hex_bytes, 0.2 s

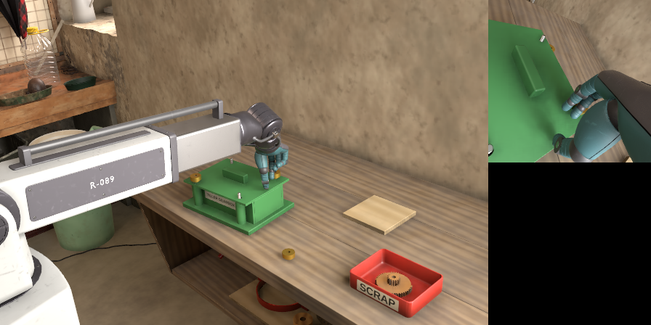R 12 639 1266, 0 100 1, 15 -1 99, 33, tips 15 22 122, 24 72 123, 6 69 121, -9 31 78, -18 33 70. Base. Camera 743, -3 42 91, 100 7 0

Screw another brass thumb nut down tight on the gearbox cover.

8578AA7FA8008008009B280080080080080080080681880D800800800800800800800800800
